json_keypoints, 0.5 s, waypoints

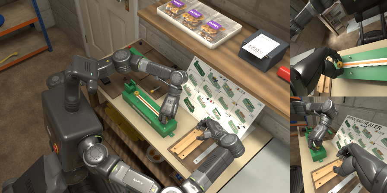R 522 -302 950, -28 43 -86, 64 75 17, 35, tips 15 22 124, 21 72 125, 4 72 125, -12 73 122, -28 74 109. L 461 -123 889, 1 1 -100, 83 55 1, 24, tips 14 -27 124, 24 -66 125, 6 -66 124, -10 -42 56, -22 -41 51. Base. Camera -15 -746 2000, 32 55 -77, 86 -51 0
{"right": {"points": [556.3, -354.3, 1052.6, 505.0, -322.6, 945.3, 539.9, -281.5, 954.7], "thumb": [14.9, 21.9, 124.0], "index": [21.0, 71.7, 125.1], "middle": [4.1, 71.7, 125.3], "ring": [-12.4, 72.8, 121.7], "little": [-27.5, 74.2, 109.4]}, "left": {"points": [459.6, -124.4, 1008.7, 479.1, -111.3, 889.0, 442.5, -135.6, 888.5], "thumb": [14.4, -27.4, 124.2], "index": [24.2, -66.4, 125.0], "middle": [5.6, -66.3, 124.4], "ring": [-9.8, -42.0, 55.7], "little": [-21.7, -41.4, 51.1]}, "base": [0.0, 0.0, 0.000]}

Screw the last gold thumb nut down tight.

{"right": {"points": [556.1, -354.8, 1052.3, 504.7, -323.2, 944.9, 539.8, -281.9, 954.4], "thumb": [15.0, 21.6, 124.0], "index": [21.0, 71.9, 125.2], "middle": [4.1, 71.9, 125.3], "ring": [-12.5, 72.7, 121.8]}, "left": {"points": [459.6, -124.0, 1011.5, 458.1, -98.8, 891.7, 462.3, -147.5, 891.3], "thumb": [14.2, -25.2, 124.2], "index": [24.4, -68.4, 125.0], "middle": [5.6, -68.8, 125.3], "ring": [-9.8, -40.7, 61.9], "little": [-21.7, -40.4, 54.2]}}
